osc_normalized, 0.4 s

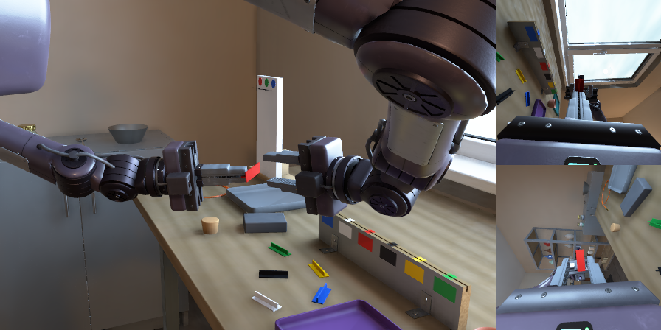R 454 -236 187, 29 95 -8, 13 -12 -98, 34. L 440 -180 176, 31 -95 7, -13 3 99, 1. Camera -237 -525 384, 87 42 -25, 44 -90 0

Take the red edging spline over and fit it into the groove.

[0.012, 0.043, -0.002, 0.014, -0.010, -0.003, 0.38, -0.010, -0.002, 0.028, -0.094, -0.009, -0.013, 1.00]
